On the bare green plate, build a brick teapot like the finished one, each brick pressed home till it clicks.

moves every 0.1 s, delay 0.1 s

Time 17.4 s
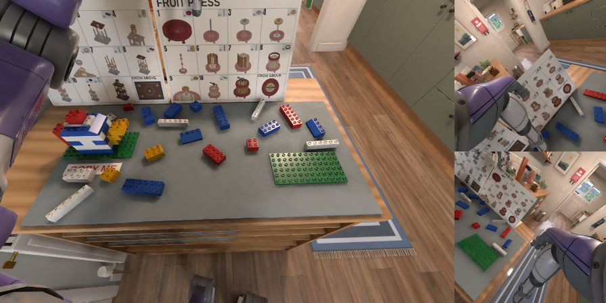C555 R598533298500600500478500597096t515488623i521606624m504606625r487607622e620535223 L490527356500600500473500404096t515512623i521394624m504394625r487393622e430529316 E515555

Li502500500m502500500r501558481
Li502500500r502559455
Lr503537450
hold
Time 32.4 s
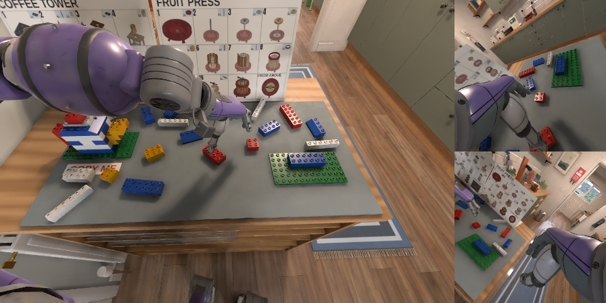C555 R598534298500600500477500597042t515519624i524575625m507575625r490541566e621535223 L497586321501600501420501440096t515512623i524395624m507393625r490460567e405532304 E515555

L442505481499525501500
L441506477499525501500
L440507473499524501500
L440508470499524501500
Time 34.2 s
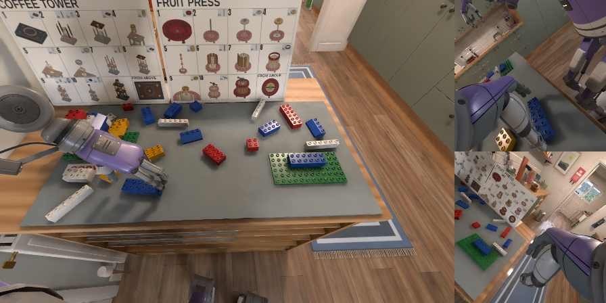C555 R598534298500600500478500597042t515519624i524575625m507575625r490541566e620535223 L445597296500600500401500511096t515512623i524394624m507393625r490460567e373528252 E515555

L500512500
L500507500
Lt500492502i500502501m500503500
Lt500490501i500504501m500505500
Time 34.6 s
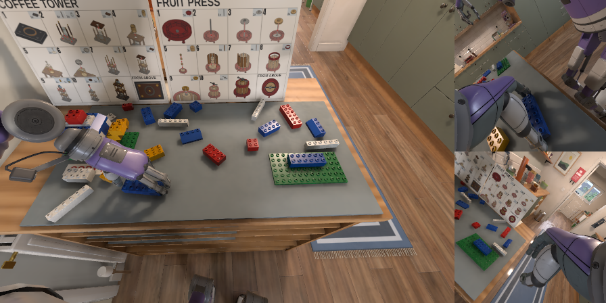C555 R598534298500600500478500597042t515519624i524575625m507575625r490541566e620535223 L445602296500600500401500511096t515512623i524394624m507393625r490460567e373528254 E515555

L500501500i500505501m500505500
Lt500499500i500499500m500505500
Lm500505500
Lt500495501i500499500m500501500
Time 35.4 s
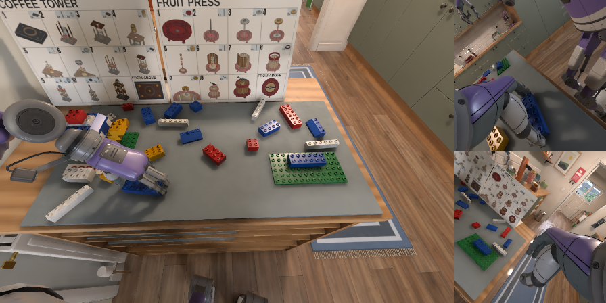C555 R598534298500600500478500597042t515519624i524575625m507575625r490541566e621535223 L445603296500600500401500511092t515504624i524397625m507399625r490460565e373528254 E515555

L501493500r500500497e498503497
L502486500r500500497
L509487501r500500497
L519490502
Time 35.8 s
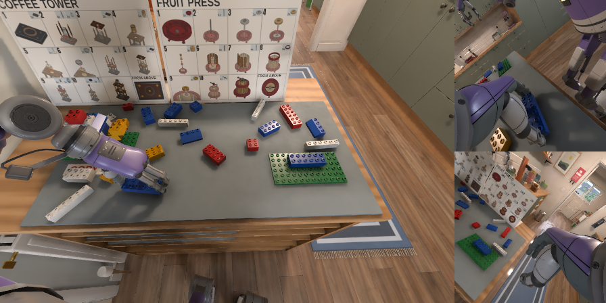C555 R598534298500600500478500597042t515519624i524575625m507575625r490541566e620535223 L446600296500600500401500511091t515503624i524397625m506399625r490460561e373529253 E515555

L535490504500499499500r500499497
L548490505500498499500
L556491506500498500500
L559491506500498500500r500499498
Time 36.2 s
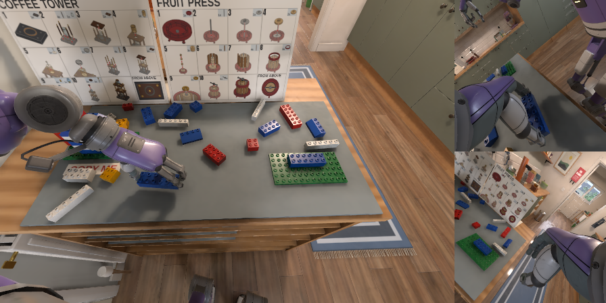C555 R598534298500600500478500597042t515519624i524575625m507575625r490541566e621535223 L460595298500600500400500509091t515503624i524397625m506399625r490459558e376530265 E515555

L559491506501498499500e532503557
L559491506501497499500e539500556
L559492506
L559494506500498500500
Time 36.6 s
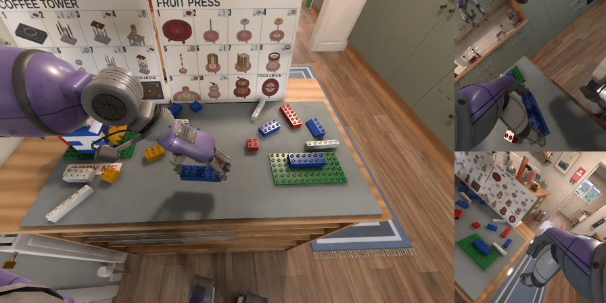C555 R598534298500600500478500597042t515519624i524575625m507575625r490541566e621535223 L486591300500600500400500506091t515503624i524397625m506399625r490458556e390531290 E515555

L558495506500497500500
L560496506500497499500e556502536
L560498506e558500530
L559500507501498499500e559502523
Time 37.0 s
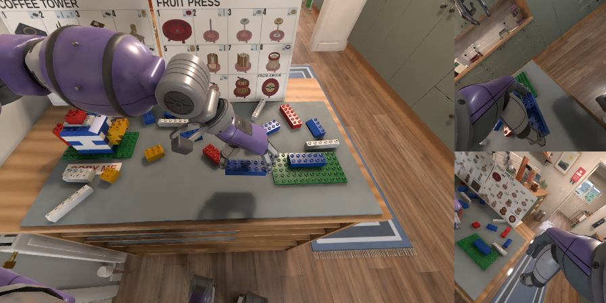C555 R598534298500600500478500597042t515519624i524575625m507575625r490541566e620535223 L512589302500600500400500503091t515503624i524397625m506399625r490458556e414532309 E515555

L559501507501497500500t500468500r500499500e559503518
L557502507500497500500e556502512
L555503506500498499500
L546503506501498499500
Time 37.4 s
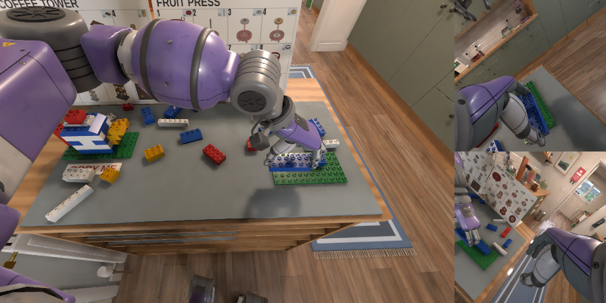C555 R598534298500600500478500597042t515519624i524575625m507575625r490541566e620535223 L538589305499600500400499500091t514503624i524398625m506399625r490457556e441532317 E515555

L532504504
L517504503
L506507503
L501509502
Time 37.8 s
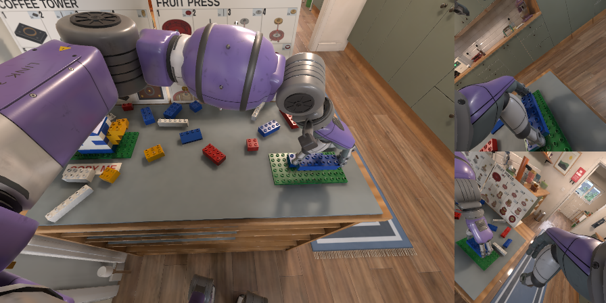C555 R598534298500600500478500597042t515519624i524575625m507575625r490541566e620535223 L553590306500600500400500498091t514503624i524398625m506399625r490457556e455534318 E515555

L500507500
hold
hold
hold
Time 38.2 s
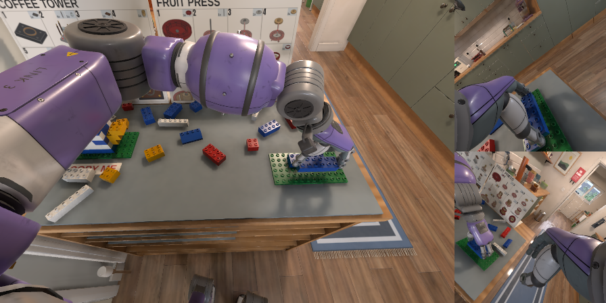C555 R598534298500600500478500597042t515519624i524575625m507575625r490541566e620535223 L554593306500600501400500498091t514503624i524398625m506399625r490457556e456536318 E515555

hold
L498501500500499500500
L497502499
L497504499500499501500
L499507500
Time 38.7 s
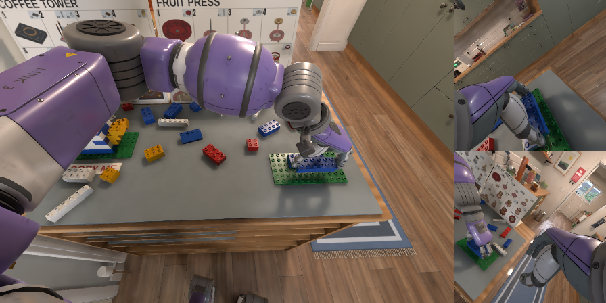C555 R598534298500600500478500597042t515519624i524575625m507575625r490541566e620535223 L553593306500600501400500497091t514503624i524398625m506399625r490457556e455536318 E515555

L500511500
L500514500
L500511501
L500507501
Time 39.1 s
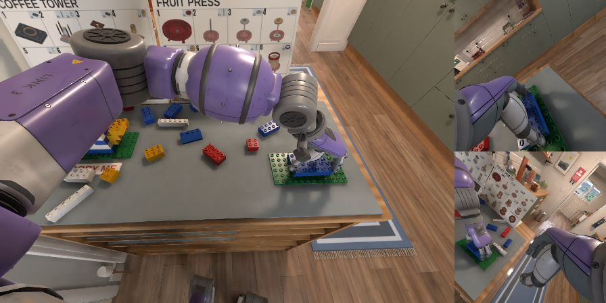C555 R598534298500600500478500597042t515519624i524575625m507575625r490541566e620535223 L552598306499600500400499497091t514503624i524398625m506399625r490457556e455539317 E515555

L500505500
L500505500
hold
hold
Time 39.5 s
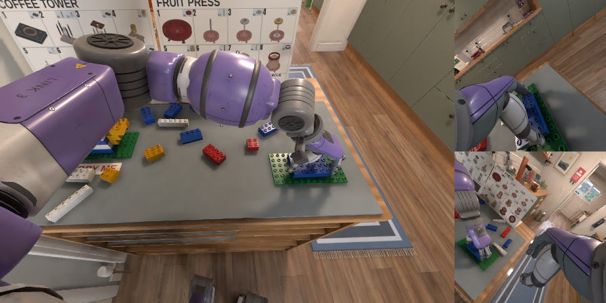C555 R598534298500600500478500597042t515519624i524575625m507575625r490541566e620535223 L553600306500600500400500497091t514504624i524397625m506398625r490457556e455540317 E515555

hold
L500501500t500484501i500508502m500509501
L500500500t500499500i500500501m500500501
L500499501t500501500i500499500m500499500
Lt500501501i500498500m500498500e500497500
Lt500501501i500499500m500498500
L500500500t500501500i500498500m500497500
Lt501505498m500497500r500502504
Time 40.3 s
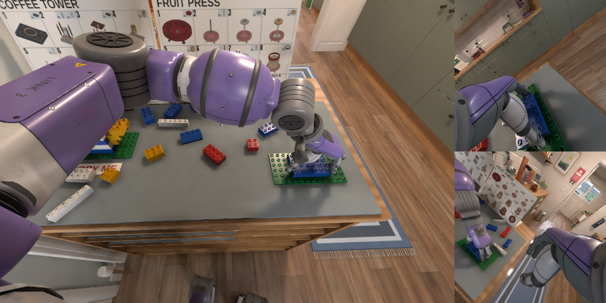C555 R598534298500600500478500597042t515519624i524575625m507575625r490541566e621535223 L553600307500600501400500497096t514507624i524395625m506396625r490457556e456540317 E515555

L500499500t501506498r500501505
L500494500t501505499i500499500r500501505
L500488500t501493501i500503501m500503500r500501507
L500487499t500485502i500509501m500509500
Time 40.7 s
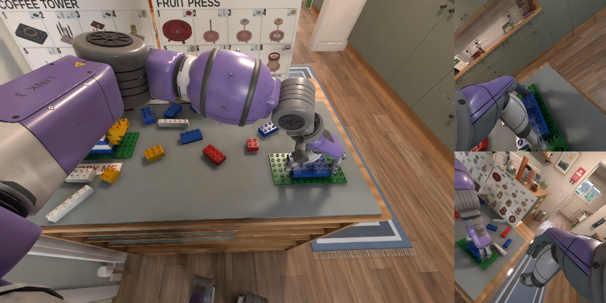C555 R598534298500600500478500597042t515519624i524575625m507575625r490541566e620535223 L553599307500600501400500497096t515513623i524394624m506393625r490458560e455540317 E515555

L500489500t500487501i500513501m500512500r500501504
L500493500t500490501i500512500m500512500
L500497500i500510499m500512500
Li500511500m500512500
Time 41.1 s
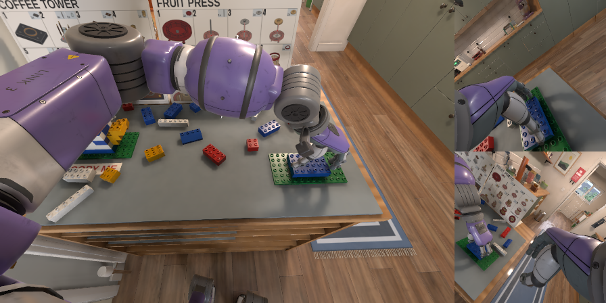C555 R598534298500600500478500597042t515519624i524575625m507575625r490541566e620535223 L553595307500600501400500497077t515499626i524408626m506405625r490460566e455537317 E515555

Lt500499498i500512500m500512500
Lt500494499i500513500m500512500
L501501500t500491499i500511500m500512500
Lt500490500i500505500m500505500
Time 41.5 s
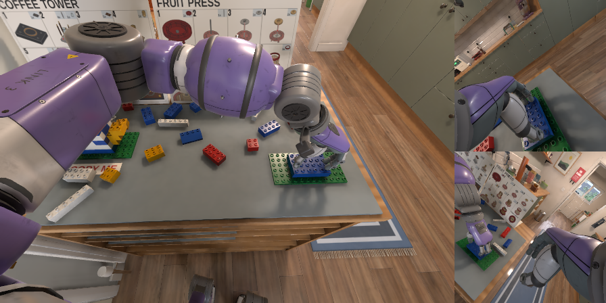C555 R598534298500600500478500597042t515519624i524575625m507575625r490541566e620535223 L553594307500600501400500497058t515494625i524422625m506420625r490460566e455537317 E515555

Lt500489500i500503500m500504500
Lt500498500
Lt500491499i499506499m500507499r500500498
Lt500497500i500501500m500501500r499500500
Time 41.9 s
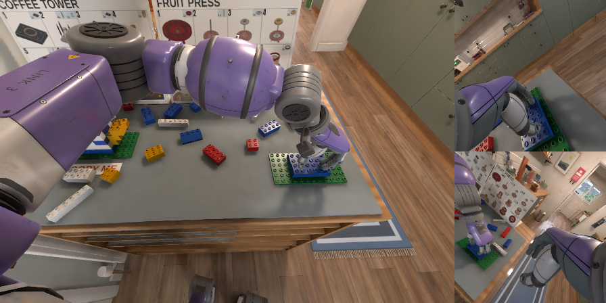C555 R598534298500600500478500597042t515519624i524575625m507575625r490541566e620535223 L553595307499600501400499496039t515483624i524429625m506428625r490460566e455537317 E515555

L501500500t500495500i500499500r500500501
L501502500r500500501
L500505500t500499500
L500509500
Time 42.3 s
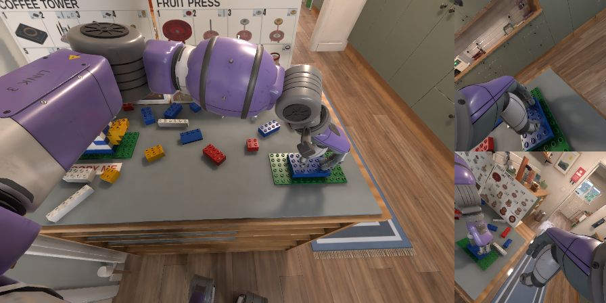C555 R598534298500600500478500597042t515519624i524575625m507575625r490541566e620535223 L553595307499600500400500497034t515478624i524429625m506429625r490460566e456537317 E515555

L500511501
L499514501e501504500
L498518501i500498501m500498501
L498520501
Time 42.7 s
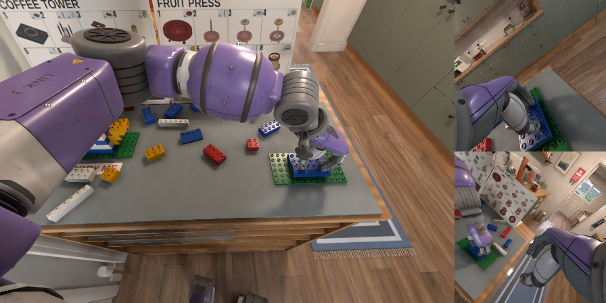C555 R598534298500600500478500597042t515519624i524575625m507575625r490541566e621535223 L554597307501600501400501497034t515479624i523430625m506430624r490460566e456538318 E515555

L498523501t500497500
L497523501t500491499i500500501m500501501r500500499
Lt501484497i500502500m500503500r500500497
Lt501480496i500504500m500504499
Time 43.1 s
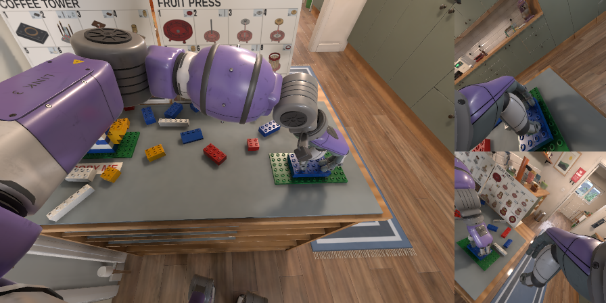C555 R598534298500600500478500597042t515519624i524575625m507575625r490541566e621536223 L554597307503600501400503497034t515481624i523432624m506432624r490460566e456539318 E515555

Lr500500497
Lt501482497i500503501m500501500r500500497
L497522501t501485498i500502501m500499501
L497523501t501487498i500501501m500498501r500500497
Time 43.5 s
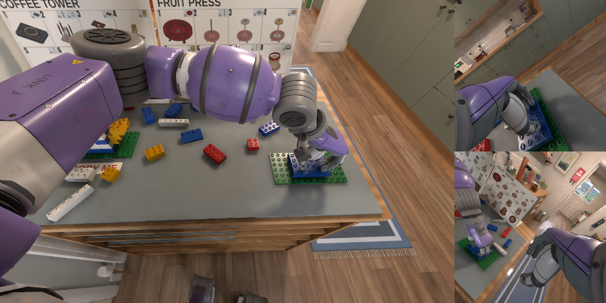C555 R598534298500600500478500597042t515519624i524575625m507575625r490541566e621536223 L554597307503600500400503497032t515481624i523432624m506436623r490460562e456539318 E515555

L497524501t501489498i500500501m500497501
Lt500492499i500499501m500496501r500499497
Lt500493499i500498501
Lt501491499i500499502r500499500
L497524501t501486498i500501501m500499501r500499500
Lt502480496i500504501m500502500r500499499
Lt502478496i500505501
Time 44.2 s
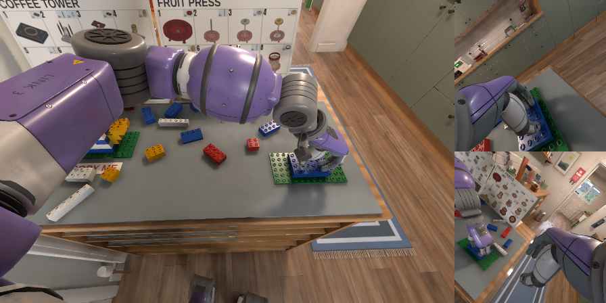C555 R598534298500600500478500597042t515519624i524575625m507575625r490541566e621535223 L554597307503600501400503497033t515481624i523432623m506435623r490458558e456539318 E515555

L496524503t502479496r500499498
L495524504t501480496i500504501
L495524505t501484498i500502501m500498501
L494524506t500488498i500501501m500496501
Lt500491499i500500501m501495501
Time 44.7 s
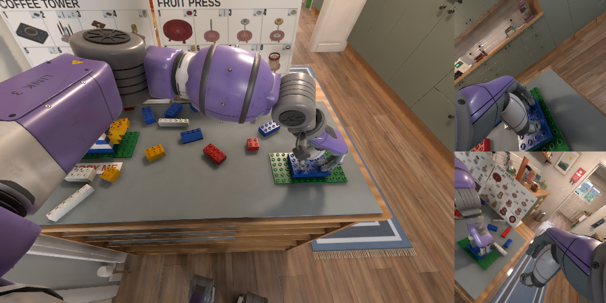C555 R598534298500600500478500597042t515519624i524575625m507575625r490541566e621535223 L554597307503600500400503497032t516480624i524431624m506436623r490457556e456539318 E515555

Lt499493499i499500501r500500501
Lt499494499m500497501r500501502
Lt499491499i499502502m500499501
R502502503 L496521504t499490498i499502501
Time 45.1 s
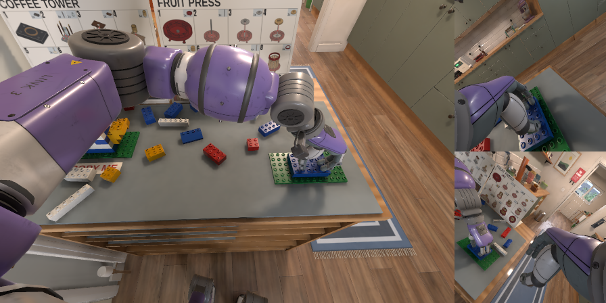C555 R598534298500600500478500597042t515519624i524575625m507575625r490541566e621535223 L554597307503600500400503497033t516480624i524430623m506433624r490458557e455539318 E515555

R502507502500499500500 L497509502t499492499i499501502m500498501r500501502
R503513502500497500500 L499496500t499498500i499497502m500494501r500501505
R503523501500492500500 L500485499t499503500i500496501m500493501r500502507
R504532498500488500500 L501477500i500496500r500501506e502482501
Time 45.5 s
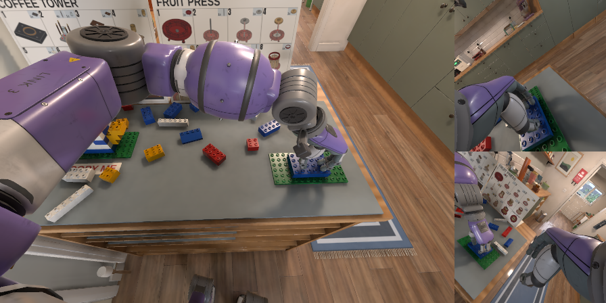C555 R599537298500600500474500597042t515519624i524575625m507575625r490541566e621536221 L553595307501600500400501497033t516477624i523428625m506429625r490459561e455538317 E515555

R505537497500486500500 L500482503
R505538498500486500500 L500490509501499500500
R504539499500490500500 L500495524500496500500m500499500
R503537500500494500500 L500494539500494500500
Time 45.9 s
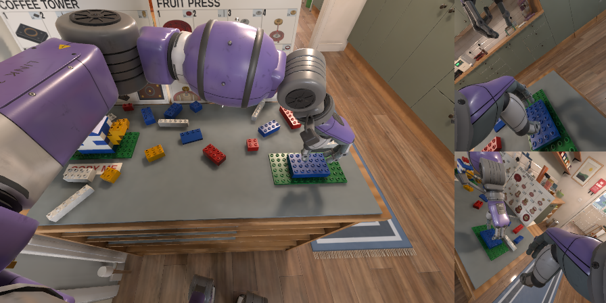C555 R601554297500600500455500589042t515519624i524575625m507575625r490541566e621538212 L553589310500600501400500495041t515481624i524425625m506426625r490460566e455534318 E515555

R501537500 L499495549500493500500
R500535500 L499498555500493500500
R500521500 L500503557500492500500e509502500
R500507500 L500507556500492500500e513504499
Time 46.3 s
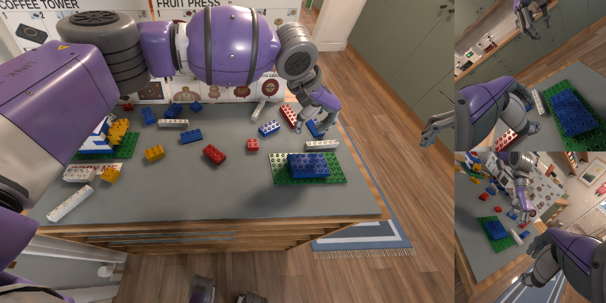C555 R601569297500600500452500588042t515519624i524575625m507575625r490541566e620537206 L553587332500600500401500485041t515481624i524425625m506425625r490460566e455534318 E515555

L499509551500493500500e515507498
L499510544500493500500
L500511530
L501511515501498500500
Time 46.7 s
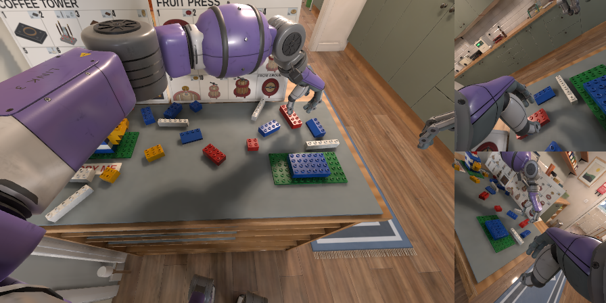C555 R601569297500600500452500588042t515519624i524575625m507575625r490541566e620536205 L553591353500600499403499474041t515481624i524425625m506425625r490460566e462536317 E515555

L500512506
L500511502
L500507500
hold
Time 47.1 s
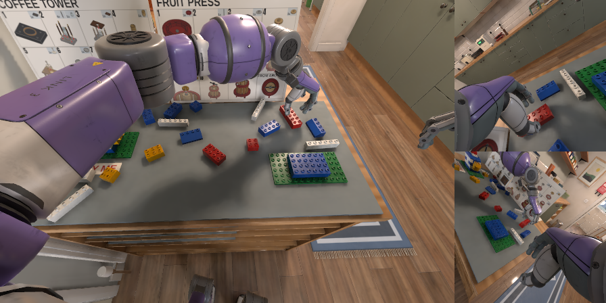C555 R601569297500600500452500588042t515519624i524575625m507575625r490541566e620536205 L553595356499600500404499473041t515481624i524425625m506425625r490460566e465539316 E515555

hold
hold
hold
L500508500500500499500
L500515500t500498500i500503500m500503500
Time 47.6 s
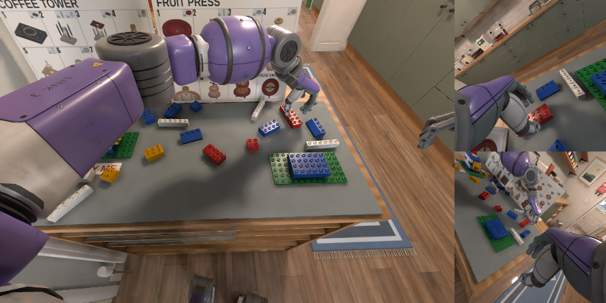C555 R601569297500600500452500588042t515519624i524575625m507575625r490541566e620536205 L553596356500600500404500473041t515481624i524425625m506425625r490460566e465539316 E515555

L500517500t500495500i500505500m500505500
L500514500i500505500m500505500
L500508500t500496500i500505500m500505500
Lt500497500i500505500m500505500
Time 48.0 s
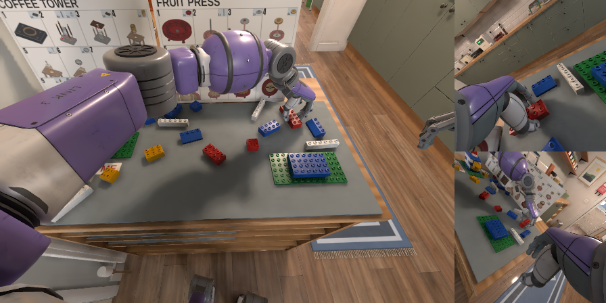C555 R601569297500600500452500588042t515519624i524575625m507575625r490541566e620536205 L553602356500600500404500473032t515477624i524430625m506430625r490460566e465543315 E515555

Lt500497500i500505500m500505500
Lt500498500i500501500m500501500
Lt501491498i499503499m500504498r500500498
Lt501483496i499506498m500507497r500500497
Lt502481495i499508498m500508497
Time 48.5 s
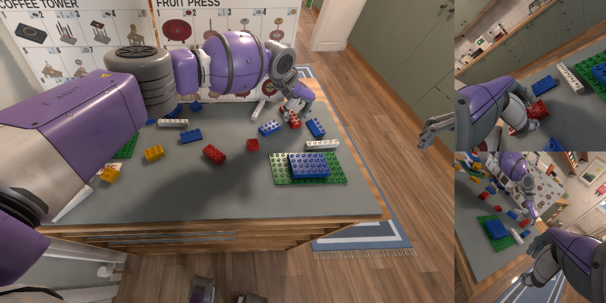C555 R601569297500600500452500588042t515519624i524575625m507575625r490541566e620536205 L553602355500600500404500473029t515476624i524433626m506432626r490460565e465544315 E515555

Lt501481495i499510498m499509497r500500497
L500499500r500500497
L500492500
L500485499500499500500m500509497r500499497
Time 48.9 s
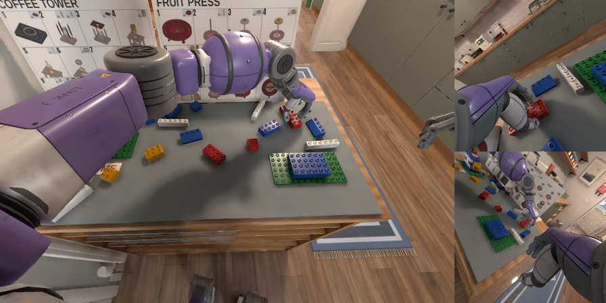C555 R601569297500600500452500588042t515519624i524575625m507575625r490541566e620536205 L553602355500600500404500473027t515475624i524433626m506433625r490460561e465543315 E515555

L499483494500494500500e492485504
L499486487499488500500
L498489478499482500500i499509497r500499498e485489504
L497490470500476501500e486492503
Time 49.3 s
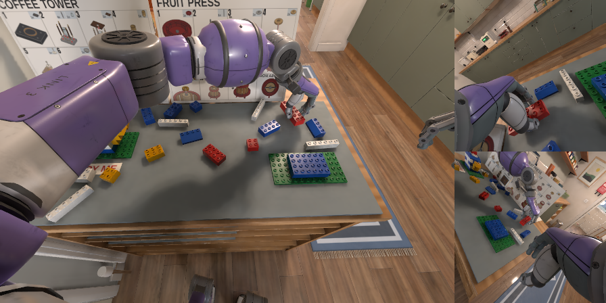C555 R601569297500600500452500588042t515519624i524575625m507575625r490541566e620536205 L553596353500600500406500465027t515475624i524433626m506433625r490459559e462538317 E515555

L498488465500471500500
L498487464499469500500r500499498
L498488463500467500500
L498491463500468500500
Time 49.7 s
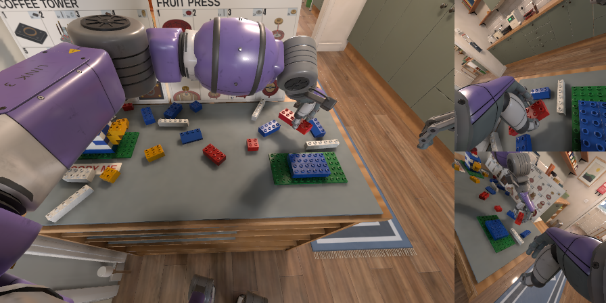C555 R601569297500600500452500588042t515519624i524575625m507575625r490541566e620536205 L551591338500600500428500430027t515475624i524433625m506433625r490458557e458535317 E515555

L498493462499468500500
L497496462499468500500e531498494
L498499464500469501500e534495492
L498500466500472501500e535498490
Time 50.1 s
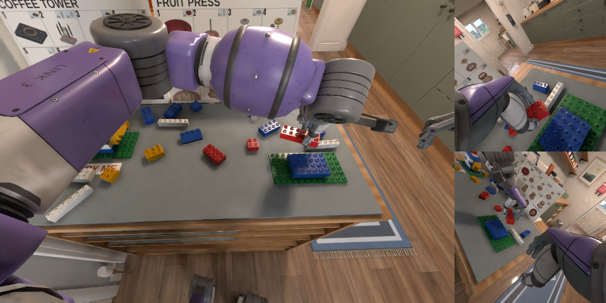C555 R601569297500600500452500588042t515519624i524575625m507575625r490541566e620536205 L550588322501600500469500405027t515475624i524433625m506433625r490457555e468534316 E515555

L499501474499478501500e528501491
L499503485499487501500e517499494
L499506492499494501500e509499497
L500509497499498501500
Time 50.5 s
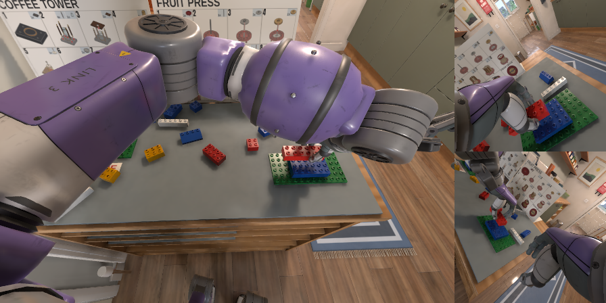C555 R601570297500600500452500588042t515519624i524575625m507575625r490541566e620537205 L549588311501600501501501400027t515475624i524433625m506433625r490457555e478533313 E515555

L500508499
hold
hold
hold
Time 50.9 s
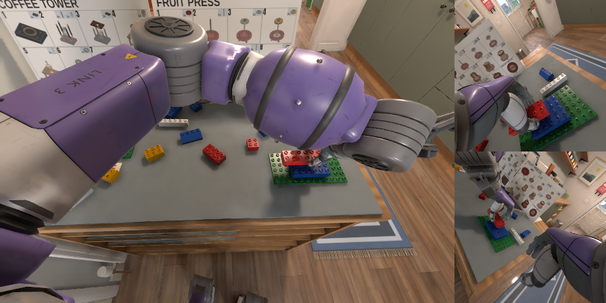C555 R601569297500600500452500588042t515519624i524575625m507575625r490541566e620536205 L549590310500600500503500400027t515475624i524433625m506433625r490457555e480534312 E515555

hold
L500505501500499500500
L500510502
L500510501
L500508500
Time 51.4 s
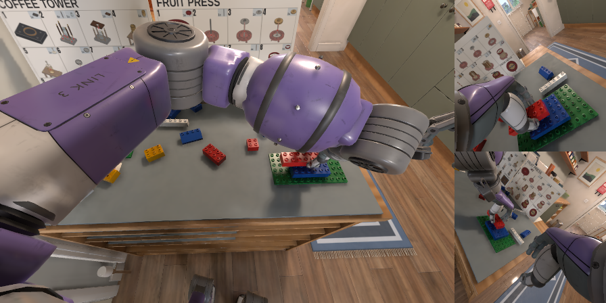C555 R601569297500600500452500588042t515519624i524575625m507575625r490541566e620536205 L549593311500600500504500400027t515475624i524433625m506433625r490457555e480535312 E515555

L500506500
L500505500
hold
L499502500
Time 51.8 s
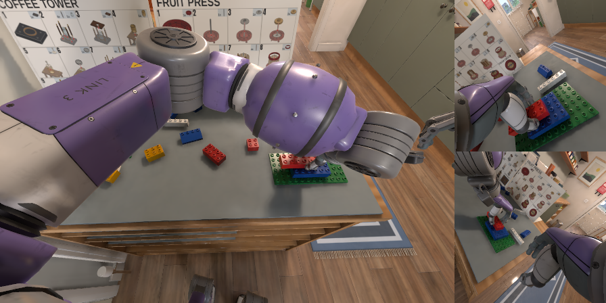C555 R601569297500600500452500588042t515519624i524575625m507575625r490541566e620536205 L549595311500600500503500400026t515475624i524434625m506433625r490457555e480537312 E515555

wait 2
L500505500t504471490i498514496m499514495r500500501
L500508500t505462484i498519494m499519492
L499511500t505461483i498519493
L499515500i497520493
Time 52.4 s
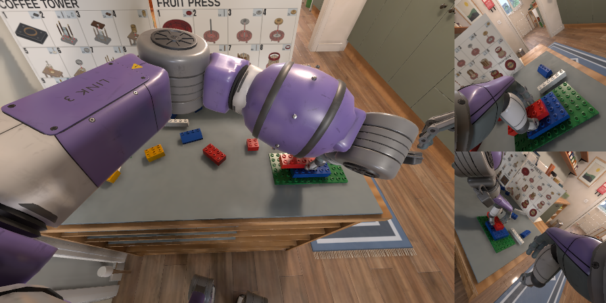C555 R601569297500600500452500588042t515519624i524575625m507575625r490541566e621537206 L549596311501600500504500400025t515474624i524434625m506434625r490457556e480538312 E515555

L499518500m499519491
L499518500m499519492
L499518500
hold
hold
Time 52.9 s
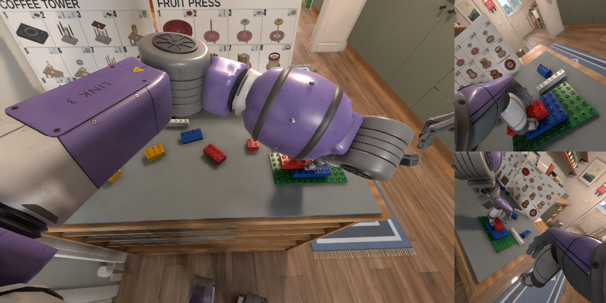C555 R601569297500600500452500588042t515519624i524575625m507575625r490541566e621537206 L550597312501600501504501400025t514474624i523435625m505434624r490457556e480539312 E515555

L498509500t504469490i499515496m500514495e502501499
L498501500t501489498i500505499m500505499e501496500
L499499500t499500500i499500500m499500500
Lt499501500i499499500m500499500
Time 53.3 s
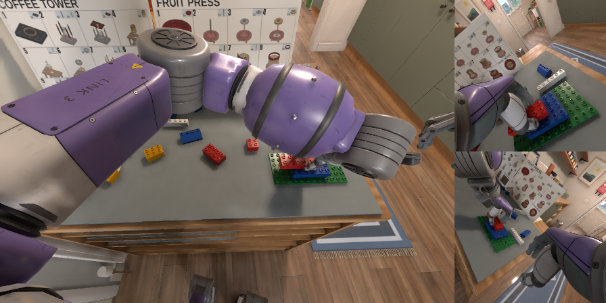C555 R601570297500600500452500588042t515519624i524575625m507575625r490541566e620536205 L549596311500600500504500400027t514476624i523434625m505434625r490457556e480537312 E515555

Lt500501499i500498499m500498499
Lt500501499i500498499m500498499
L500500500t500505499i500494500m500494500r500501501
Lt501505500i501493501m501494501r500501505
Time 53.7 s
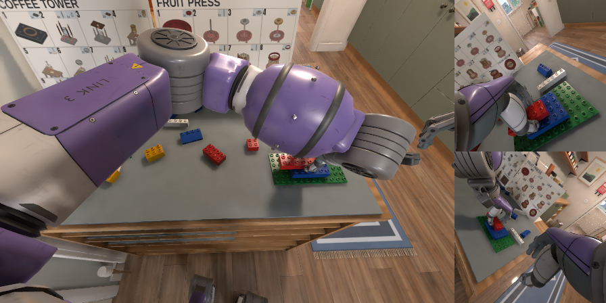C555 R601569297500600500452500588042t515519624i524575625m507575625r490541566e620536205 L549596311500600500504500400032t514478623i522431624m505431624r490457556e480537312 E515555

Lt501503501i501495501r500501505
L500498500t501503501i501496501m501496501r500501506
L500489500i500497500m501496500r500501505
R499501500 L499481500r500501504
